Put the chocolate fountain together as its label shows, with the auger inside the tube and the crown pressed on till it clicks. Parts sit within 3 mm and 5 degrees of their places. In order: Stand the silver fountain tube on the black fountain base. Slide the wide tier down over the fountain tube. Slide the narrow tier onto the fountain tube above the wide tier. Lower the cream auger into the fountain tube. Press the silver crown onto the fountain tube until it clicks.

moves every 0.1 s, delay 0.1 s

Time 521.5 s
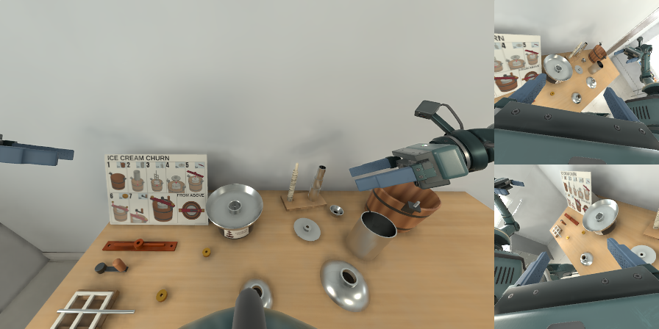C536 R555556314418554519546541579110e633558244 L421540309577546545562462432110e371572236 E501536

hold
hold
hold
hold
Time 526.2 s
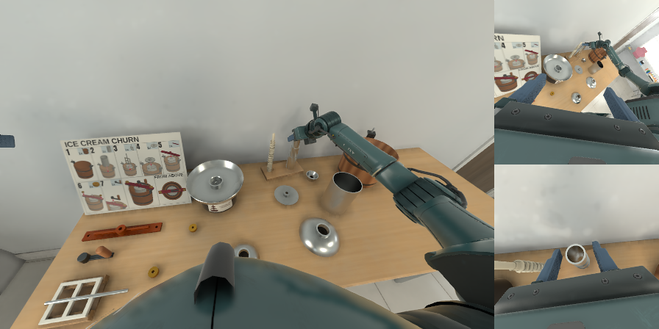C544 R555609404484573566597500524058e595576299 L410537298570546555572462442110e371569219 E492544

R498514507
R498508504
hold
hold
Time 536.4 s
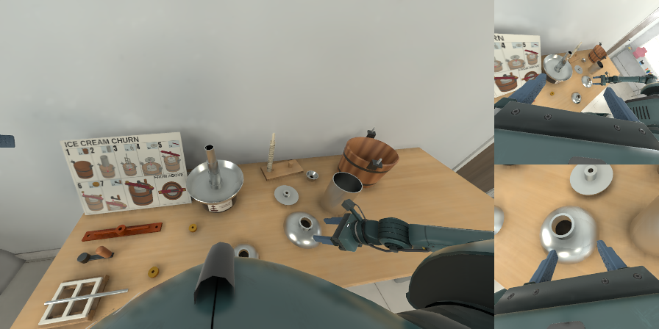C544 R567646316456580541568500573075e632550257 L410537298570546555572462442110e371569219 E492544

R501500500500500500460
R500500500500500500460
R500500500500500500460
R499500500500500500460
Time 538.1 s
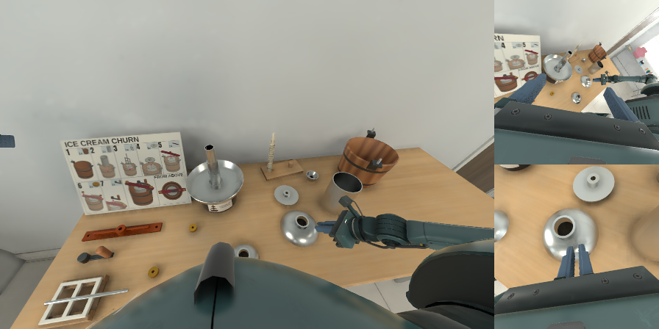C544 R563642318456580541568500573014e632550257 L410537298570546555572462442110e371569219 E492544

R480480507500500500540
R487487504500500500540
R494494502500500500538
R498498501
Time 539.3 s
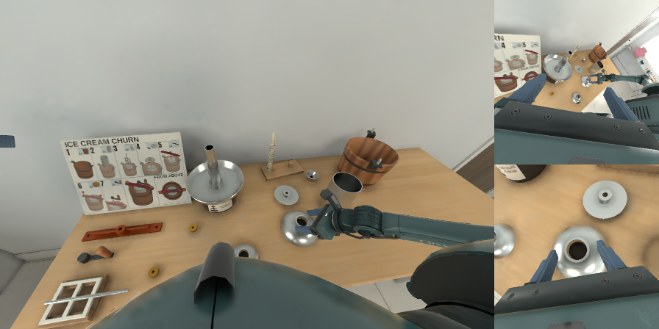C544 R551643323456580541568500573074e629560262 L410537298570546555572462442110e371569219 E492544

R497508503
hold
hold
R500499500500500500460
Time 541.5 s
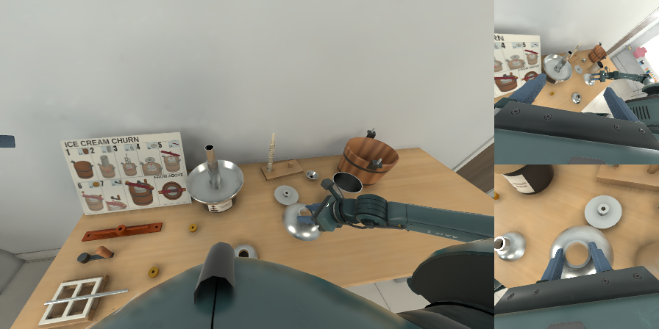C544 R550629324456580541569500573047e630555262 L410537298570546555572462442110e371569219 E492544

R490446505
R486447506
R482448508501501500500
R478450510501502500500
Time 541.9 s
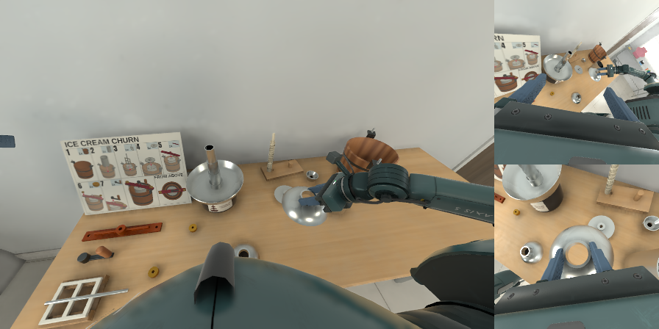C544 R545603326456580541569500573047e630550264 L410537298570546555572462441110e371569219 E492544

R473454513500502500500e484519536
R467459515500503500500
R462465517500503500500
R458470519501503501500
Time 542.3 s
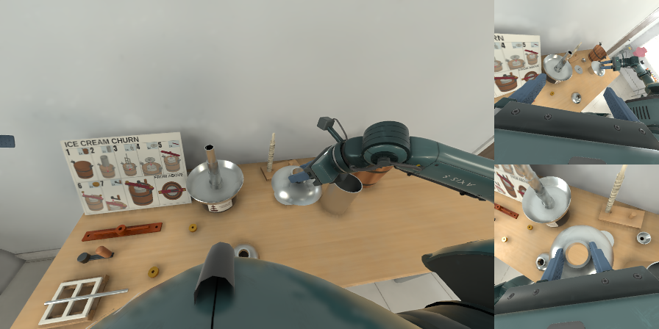C544 R534586331458580542571500570047e624556277 L410537298570546555572462442110e371569219 E492544

R455473520501504501500
R454477520500504500500
R453480521500504500500
R452483521500503500500
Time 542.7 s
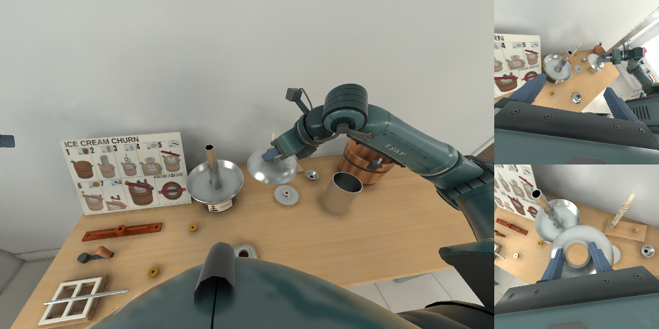C544 R513573340461580545575500566047e598561304 L410537298569546555572462442110e371569219 E492544

R451486521501503501500
R450490521501503501500
R450494521500503501500
R449497521500503500500
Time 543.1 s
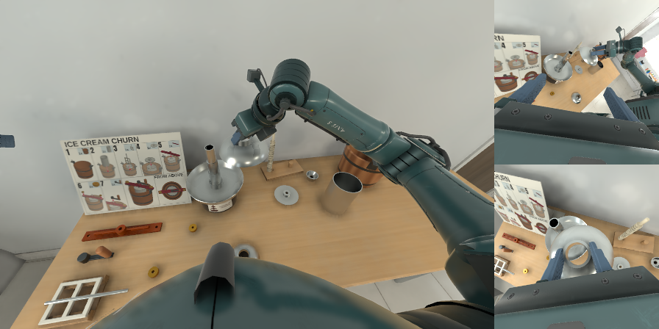C544 R494568349463580547578500563047e581559313 L410537298569546555572462442110e371569219 E492544

R451501521
R455505519501501501500
R470511513
R486514507
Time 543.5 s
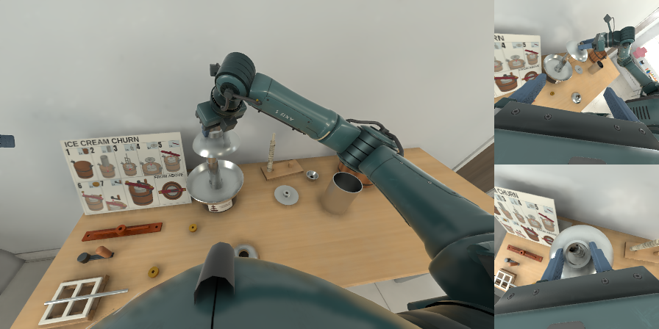C544 R473569357464580548580500560047e560555318 L410537298569546555572462442110e371569219 E492544

R496510503
hold
hold
hold
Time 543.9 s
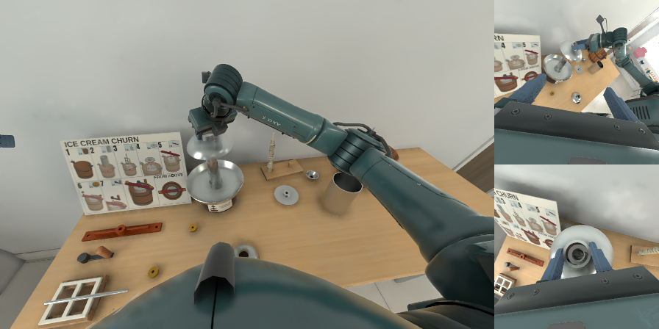C544 R469573359464580548580500560047e557557318 L410537298570546555572462442110e371569219 E492544

R499508499
R498517499
R498522500
R498523500
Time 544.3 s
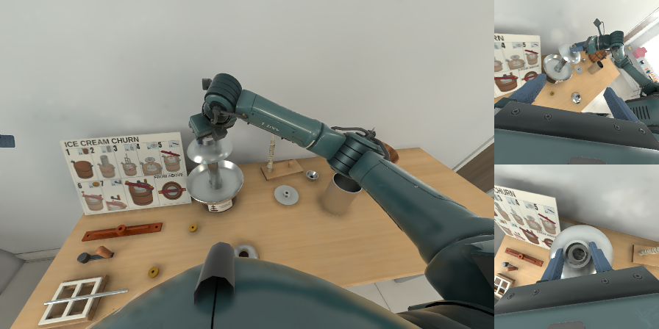C544 R469578359464580548580500560047e557559317 L410537298570546555572462442110e371569219 E492544

R499525500
R500527499
R501528499
R500527499
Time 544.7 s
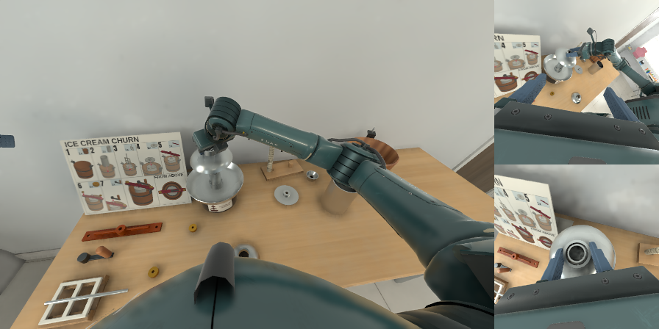C544 R469589359464580548580500560047e558565316 L410537298570546555572462442110e371569219 E492544

R500524500
R500522500
R500523500
R500526499
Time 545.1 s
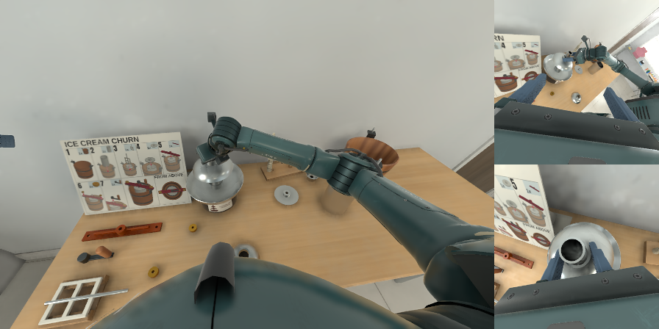C544 R468600359464580548580500560047e559570313 L410537298570546555572462442110e371569219 E492544

R500523499
R500515500
R500511500
R500509499
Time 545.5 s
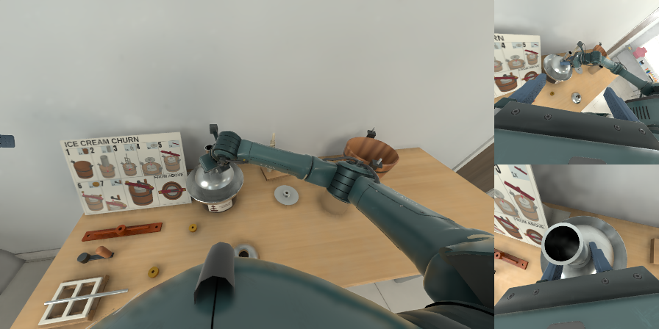C544 R469609359464580548580500560047e560574311 L410537298570546555572462442110e371569219 E492544

R500506499
hold
hold
R500501500500500500510
hold
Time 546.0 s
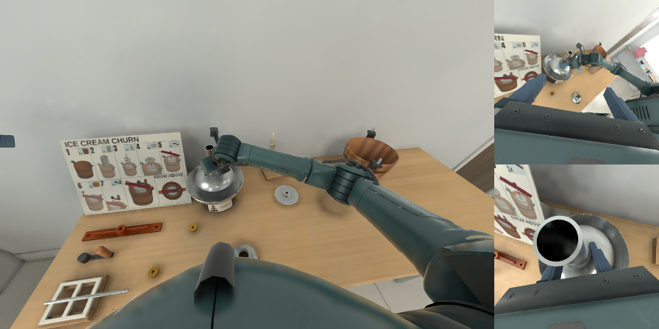C544 R468611359464580548580500560047e560575311 L410537298570546555572462441110e371569219 E492544

hold
hold
R503497496499500500511
R509491489
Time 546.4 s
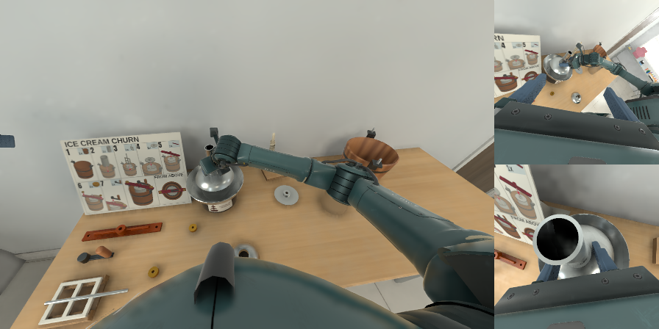C544 R468611359464580549580500560057e560575311 L410537298570546555572462441110e371569219 E492544

R517486479
R523484468
R527489461500498500500
R529499458500495500500
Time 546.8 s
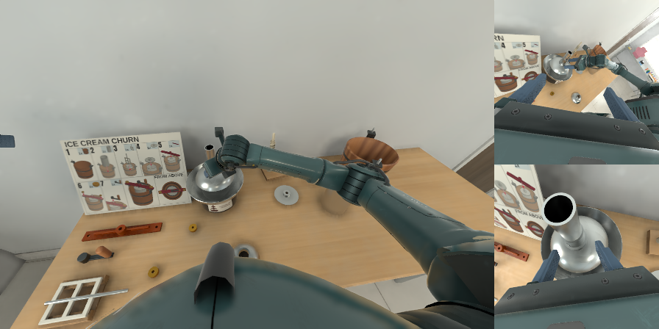C544 R476605348464580548580500560068e571576309 L410537298570546555572462441110e371569219 E492544

R527507459500491500500
R522511464500486500500
R517512469500482500500e534497487
R514512472500481500500
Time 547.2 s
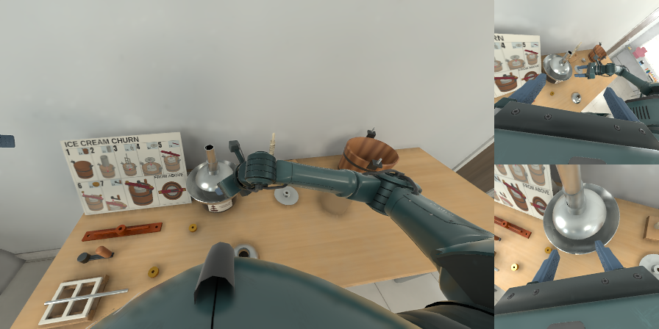C544 R486607334458580543572500570068e583577305 L410537298570546555572462441110e371569219 E492544

R513512474500481500500
R513512476500482500500
R512512477500482500500
R512513476499481499500
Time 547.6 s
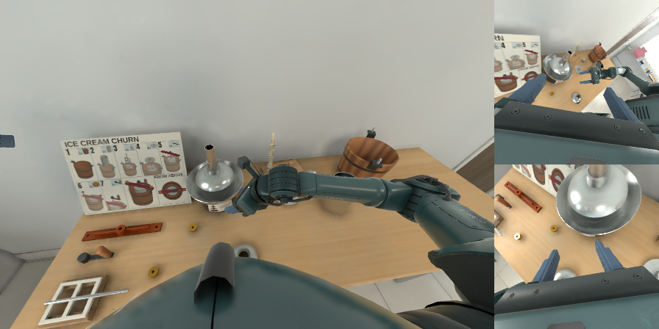C544 R492613321446579529547500588068e597575298 L410537298570546555572462441110e371569219 E492544

R512513476500481500500
R513514476500482500500
R514516474500482500500
R515518471500481500500
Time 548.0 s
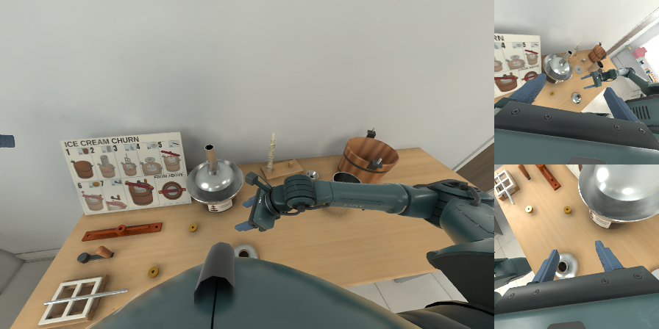C544 R497618312441580515524500597068e604573294 L410537298570546555572462441110e371569219 E492544

R515523469500484500500
R514529467500490500500e511502486
R508529472500494500500e506507488
R500525483e498511493
